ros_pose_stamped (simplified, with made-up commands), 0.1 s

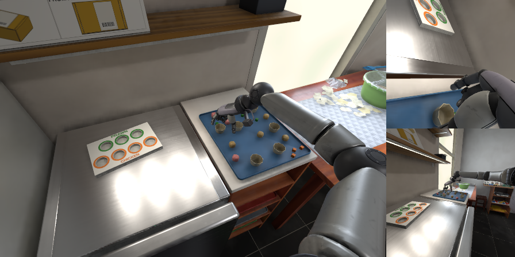R 546 -331 76, 1 0 -100, 80 60 1, 52, tips 13 -4 105, 13 83 105, 5 37 62, -9 34 56. Base. Camera 126 -34 566, 66 -27 -71, -38 -92 0
pose: {position: {x: 0.5460, y: -0.3307, z: 0.0763}, orientation: {x: 0.447, y: 0.894, z: 0.002, w: 0.002}}
gripper: {position: 0.0519}
thumb: {thumb_x: 0.0128, thumb_y: -0.0044, thumb_z: 0.1046}
index: {index_x: 0.0131, index_y: 0.0834, index_z: 0.1050}
middle: {middle_x: 0.0050, middle_y: 0.0368, middle_z: 0.0625}
ring: {ring_x: -0.0086, ring_y: 0.0337, ring_z: 0.0559}
base: {forward: 0.0000, left: 0.0000, turn_left: 0.000}

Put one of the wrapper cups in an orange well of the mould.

pose: {position: {x: 0.5763, y: -0.3430, z: 0.0675}, orientation: {x: 0.448, y: 0.894, z: 0.002, w: 0.001}}
gripper: {position: 0.0517}
thumb: {thumb_x: 0.0127, thumb_y: -0.0041, thumb_z: 0.1044}
index: {index_x: 0.0130, index_y: 0.0833, index_z: 0.1050}
middle: {middle_x: 0.0047, middle_y: 0.0363, middle_z: 0.0632}
ring: {ring_x: -0.0086, ring_y: 0.0336, ring_z: 0.0563}
base: {forward: -0.0001, left: -0.0001, turn_left: 0.000}
